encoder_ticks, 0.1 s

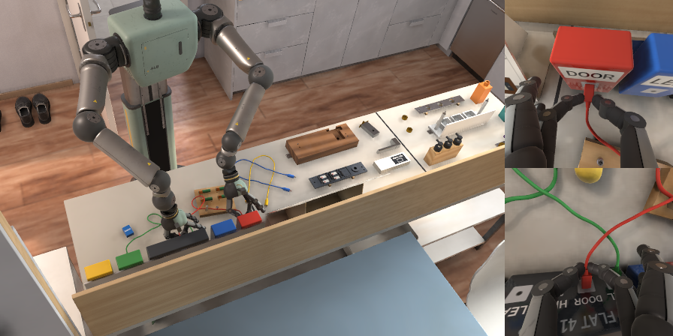R joints 92 35 -120 71 -52 13 47, 648 -263 53, 12 16 -98, 9 98 17, 0, tips 0 -13 143, 23 78 145, 0 3 144, -23 86 142. L joints 82 8 -112 73 -41 -36 -133, 709 -20 59, 66 -8 -75, -17 -98 -5, 9, tips 0 13 143, 23 -78 145, 0 -13 146, -23 -78 145. Torso joints 845. Base. Camera 1458 -662 1558, -48 42 -77, 59 80 7
3095,2445,687,2859,1456,2198,2578,0,0,-13,143,23,78,145,0,3,144,-23,86,142,2978,2135,778,2873,1581,1640,532,9,0,13,143,23,-78,145,0,-13,146,-23,-78,145,845,0,0,2048

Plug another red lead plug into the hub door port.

3098,2459,691,2877,1465,2185,2573,0,0,9,132,23,84,142,0,-27,122,-23,91,139,2979,2145,777,2903,1577,1624,544,0,0,5,139,23,-78,145,0,1,140,-23,-78,145,845,1,0,2048
